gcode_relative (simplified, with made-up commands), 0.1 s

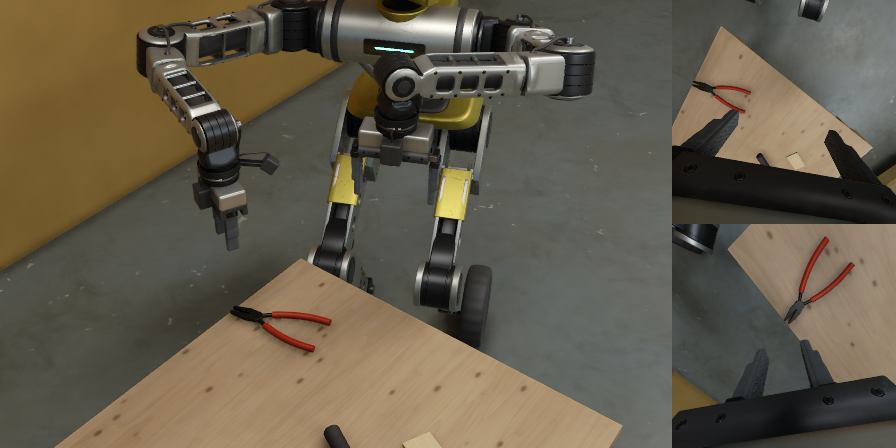R 513 -205 175, 0 0 -100, 76 65 0, 42. L 467 77 281, 0 0 -100, 0 100 0, 110. Camera 1696 319 1174, -76 -21 -61, -25 97 -2

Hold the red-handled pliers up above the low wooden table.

T1 G91 G1 X5.4 Y9.7 Z-5.6 A0.0 B0.0 C-4.2 S41.5
T2 G91 G1 X0.0 Y-0.1 Z0.0
